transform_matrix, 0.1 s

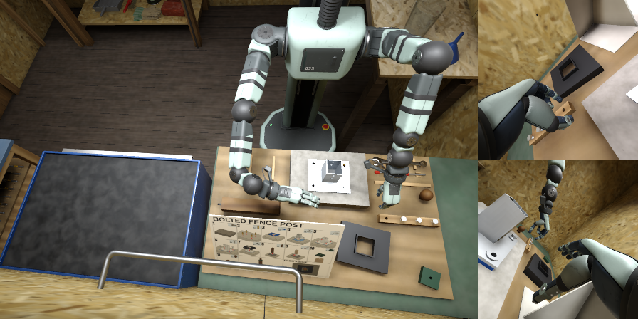R 632 -39 161, 10 60 -79, 12 78 61, 81, tips 13 -10 103, 18 89 104, 3 90 105, -11 90 102. L 603 235 119, -1 -1 -100, -100 -9 1, 19, tips 12 -18 104, 13 -62 105, 6 -36 62, -8 -33 55. Base. Camera 889 -161 1136, -38 -12 -92, -10 99 -9
right matrix: -0.987 0.124 0.105 0.632 0.162 0.782 0.602 -0.039 -0.008 0.611 -0.792 0.161; gripper: 0.081; thumb: 0.013 -0.010 0.103; index: 0.018 0.089 0.104; middle: 0.003 0.090 0.105; ring: -0.011 0.090 0.102
left matrix: 0.088 -0.996 -0.009 0.603 -0.996 -0.088 -0.006 0.235 0.006 0.009 -1.000 0.119; gripper: 0.019; thumb: 0.012 -0.018 0.104; index: 0.013 -0.062 0.105; middle: 0.006 -0.036 0.062; ring: -0.008 -0.033 0.055
base: 0.000 0.000 0.000

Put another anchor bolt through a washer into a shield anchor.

right matrix: -0.987 0.124 0.104 0.632 0.162 0.782 0.602 -0.039 -0.007 0.611 -0.792 0.161
left matrix: 0.241 -0.971 -0.003 0.621 -0.971 -0.241 0.000 0.277 -0.001 0.003 -1.000 0.117; thumb: 0.012 -0.017 0.104; index: 0.013 -0.061 0.105; ring: -0.008 -0.033 0.056
